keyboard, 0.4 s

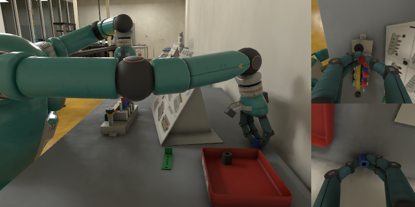R 292 291 644, 26 96 10, -31 -1 95, 16, tips 0 -17 145, 12 16 147, -12 16 146. L -125 182 999, 1 100 0, 100 -1 -9, 6, tips 0 12 145, 12 -10 146, -12 -13 147. Base. Camera 317, 0 27 96, 100 2 0

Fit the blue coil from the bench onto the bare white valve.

R> a2 r28 s1 q1 x16 thumb 0 1 -1 index 0 -1 0 middle 0 -1 0 L> x6
